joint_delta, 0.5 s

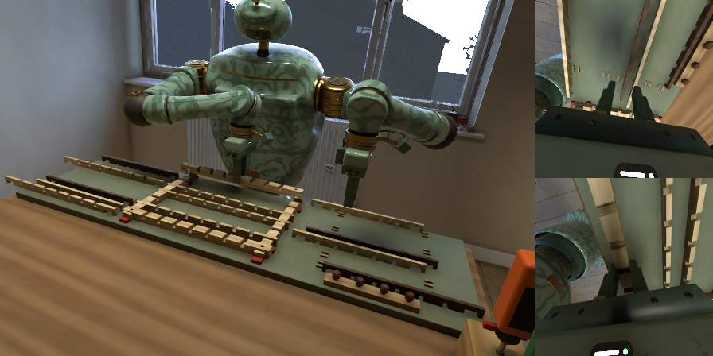R joints 95 4 -83 113 -142 125 -27, 370 47 844, 0 0 -100, 100 0 0, 22. L joints 87 69 -58 112 140 -135 1, 479 366 905, 0 0 -100, 100 0 0, 30. Torso joints 186. Base. Camera 1196 416 1231, -87 -30 -39, -36 93 8

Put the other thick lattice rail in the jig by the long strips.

R496495487493504478512479 L498500501500498502498500 B500500500
